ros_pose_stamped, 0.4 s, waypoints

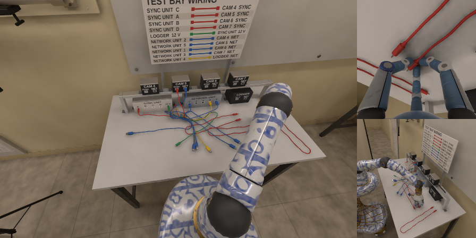R 513 -448 815, 2 -14 -99, 95 30 -2, 15, tips 0 -17 147, 13 8 145, -12 7 147. Base. Head -8 50. Camera 15 141 1524, 64 -9 -77, -14 -99 0
pose: {position: {x: 0.5126, y: -0.4483, z: 0.8151}, orientation: {x: 0.589, y: 0.805, z: -0.050, w: 0.049}}
gripper: {position: 0.0148}
thumb: {thumb_x: 0.0000, thumb_y: -0.0165, thumb_z: 0.1471}
index: {index_x: 0.0129, index_y: 0.0080, index_z: 0.1454}
middle: {middle_x: -0.0125, middle_y: 0.0074, middle_z: 0.1474}
base: {forward: 0.0000, left: 0.0000, turn_left: 0.000}
head: {pan: -0.140, tilt: 0.872}

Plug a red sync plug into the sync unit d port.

pose: {position: {x: 0.5121, y: -0.4491, z: 0.8096}, orientation: {x: 0.589, y: 0.805, z: -0.051, w: 0.048}}
gripper: {position: 0.0000}
thumb: {thumb_x: 0.0000, thumb_y: 0.0002, thumb_z: 0.1397}
index: {index_x: -0.0033, index_y: -0.0024, index_z: 0.1361}
middle: {middle_x: 0.0079, middle_y: -0.0051, middle_z: 0.1347}
base: {forward: 0.0000, left: -0.0001, turn_left: 0.000}
